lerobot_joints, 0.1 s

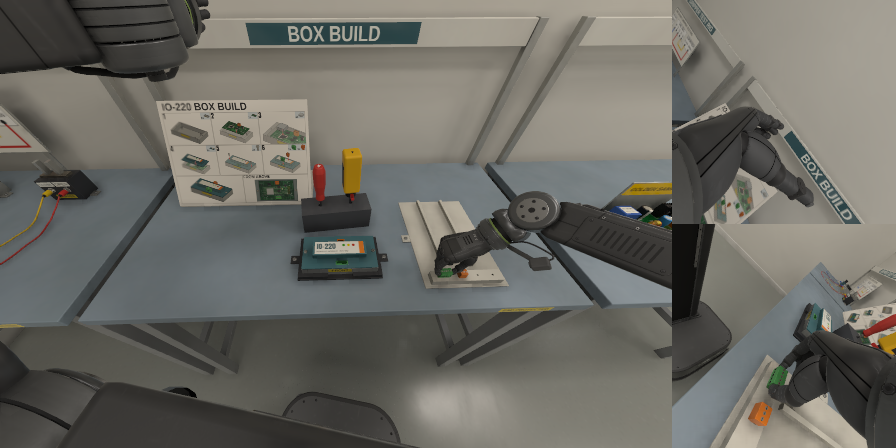R joints 89 61 -101 106 121 -61 -69, 436 -192 41, 0 0 -100, -19 98 0, 11, tips 12 22 104, 13 56 105, 5 37 57, -8 34 51, -18 33 46. L joints 157 56 -127 124 -139 72 0, 543 244 483, 93 -37 -1, -37 -93 4, 81, tips 13 10 103, 18 -89 104, 3 -89 105, -11 -90 102, -24 -88 86. Torso joints 676. Base. Camera 131 13 495, 66 11 -74, 17 -99 0
{"right_j1.pos": 88.8, "right_j2.pos": 61.5, "right_j3.pos": -100.8, "right_j4.pos": 105.9, "right_j5.pos": 121.0, "right_j6.pos": -60.7, "right_j7.pos": -68.8, "right_grip.pos": 14, "right_thumb_x.pos": 12.3, "right_thumb_y.pos": 22.4, "right_thumb_z.pos": 104.3, "right_index_x.pos": 13.4, "right_index_y.pos": 55.7, "right_index_z.pos": 105.3, "right_middle_x.pos": 5.2, "right_middle_y.pos": 36.8, "right_middle_z.pos": 57.2, "right_ring_x.pos": -7.8, "right_ring_y.pos": 33.5, "right_ring_z.pos": 51.2, "right_little_x.pos": -17.7, "right_little_y.pos": 33.2, "right_little_z.pos": 46.2, "left_j1.pos": 156.6, "left_j2.pos": 55.7, "left_j3.pos": -127.1, "left_j4.pos": 124.2, "left_j5.pos": -138.9, "left_j6.pos": 71.8, "left_j7.pos": 0.1, "left_grip.pos": 100, "left_thumb_x.pos": 12.7, "left_thumb_y.pos": 10.3, "left_thumb_z.pos": 103.3, "left_index_x.pos": 17.7, "left_index_y.pos": -89.0, "left_index_z.pos": 104.3, "left_middle_x.pos": 3.3, "left_middle_y.pos": -89.5, "left_middle_z.pos": 105.3, "left_ring_x.pos": -10.5, "left_ring_y.pos": -90.1, "left_ring_z.pos": 102.1, "left_little_x.pos": -23.6, "left_little_y.pos": -87.9, "left_little_z.pos": 85.7, "t1.pos": 676.4, "forward.pos": 0.0, "left.pos": 0.0, "turn_left.pos": 0.0}

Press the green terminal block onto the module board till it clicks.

{"right_j1.pos": 90.4, "right_j2.pos": 60.9, "right_j3.pos": -100.2, "right_j4.pos": 107.1, "right_j5.pos": 121.1, "right_j6.pos": -61.3, "right_j7.pos": -66.1, "right_grip.pos": 0, "right_thumb_x.pos": 13.8, "right_thumb_y.pos": 40.1, "right_thumb_z.pos": 99.0, "right_index_x.pos": 15.3, "right_index_y.pos": 38.0, "right_index_z.pos": 99.5, "right_middle_x.pos": 5.2, "right_middle_y.pos": 36.7, "right_middle_z.pos": 55.6, "right_ring_x.pos": -8.4, "right_ring_y.pos": 33.6, "right_ring_z.pos": 49.5, "right_little_x.pos": -17.7, "right_little_y.pos": 33.2, "right_little_z.pos": 45.0, "left_j1.pos": 156.5, "left_j2.pos": 55.8, "left_j3.pos": -127.1, "left_j4.pos": 124.2, "left_j5.pos": -139.0, "left_j6.pos": 71.8, "left_j7.pos": 0.2, "left_grip.pos": 100, "left_thumb_x.pos": 12.7, "left_thumb_y.pos": 10.3, "left_thumb_z.pos": 103.3, "left_index_x.pos": 17.7, "left_index_y.pos": -89.0, "left_index_z.pos": 104.3, "left_middle_x.pos": 3.3, "left_middle_y.pos": -89.5, "left_middle_z.pos": 105.3, "left_ring_x.pos": -10.5, "left_ring_y.pos": -90.1, "left_ring_z.pos": 102.1, "left_little_x.pos": -23.6, "left_little_y.pos": -87.9, "left_little_z.pos": 85.7, "t1.pos": 677.1, "forward.pos": -0.2, "left.pos": 0.1, "turn_left.pos": 0.0}
